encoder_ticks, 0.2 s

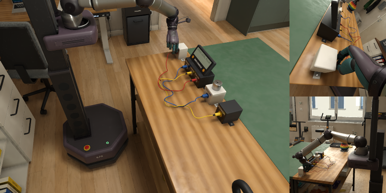R joints 16 85 50 63 93 -89 -31, 621 -35 49, 2 -1 -100, -26 -97 1, 3, tips 11 39 123, 24 56 126, 6 58 126, -10 43 56, -22 42 51. Torso joints 831. Base. Camera 100 -1099 816, 20 67 -71, 96 -28 1
2232,3011,2616,2760,3112,1037,1695,3,11,39,123,24,56,126,6,58,126,-10,43,56,-22,42,51,831,0,0,2048

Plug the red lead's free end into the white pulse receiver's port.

2248,2999,2616,2798,3103,1053,1718,0,19,72,106,19,37,117,5,37,115,-10,43,56,-22,42,52,831,0,0,2048
